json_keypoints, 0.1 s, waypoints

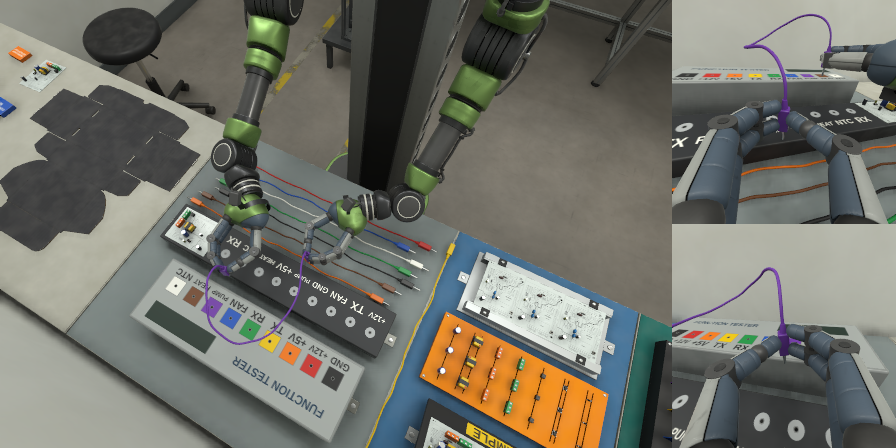R 595 -58 140, 97 21 -8, 21 -98 5, 5, tips 0 -11 143, 12 11 146, -12 11 146. L 481 64 89, 96 -27 -8, -27 -96 -2, 5, tips 0 11 143, 12 -11 146, -12 -11 146. Base. Camera 682 239 796, -37 -21 -91, -47 88 -1
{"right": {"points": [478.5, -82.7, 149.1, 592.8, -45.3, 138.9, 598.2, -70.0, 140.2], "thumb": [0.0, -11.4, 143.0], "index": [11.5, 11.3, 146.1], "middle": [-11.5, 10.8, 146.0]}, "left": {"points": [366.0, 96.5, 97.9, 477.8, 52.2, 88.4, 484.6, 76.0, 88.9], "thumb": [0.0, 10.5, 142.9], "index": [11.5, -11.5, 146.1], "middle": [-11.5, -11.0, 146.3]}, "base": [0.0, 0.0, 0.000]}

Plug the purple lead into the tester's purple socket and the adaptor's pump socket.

{"right": {"points": [478.8, -82.9, 148.3, 593.5, -47.6, 138.3, 597.9, -67.1, 139.4], "thumb": [0.0, 9.0, 132.7], "index": [11.5, -8.8, 136.0], "middle": [-11.5, -7.3, 136.9]}, "left": {"points": [366.0, 96.4, 97.0, 478.4, 54.3, 87.0, 483.8, 73.6, 87.4], "thumb": [0.0, -20.2, 123.4], "index": [11.5, 16.0, 131.1], "middle": [-11.5, 16.0, 131.2]}, "base": [0.0, -0.1, 0.000]}
